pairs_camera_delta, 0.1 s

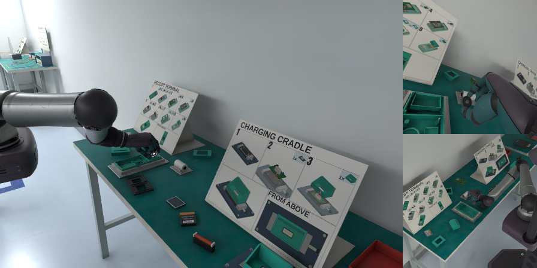R -190 75 1170, 42 69 59, 85 -52 -1, 13, tips 15 26 124, 15 64 125, 6 45 63, -10 42 56, -22 42 51. Base. Camera 583, 0 -93 -37

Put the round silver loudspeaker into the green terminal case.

position x=-50 y=-6 z=+32 rotation rx=-9.3 ry=-4.9 rz=+15.2 grip=-13 thumb thumb_x=+1 thumb_y=+9 thumb_z=-2 index index_x=+1 index_y=-9 index_z=-2 middle middle_x=+0 middle_y=+0 middle_z=+0 ring ring_x=+0 ring_y=+0 ring_z=+0 little little_x=+0 little_y=+0 little_z=+0
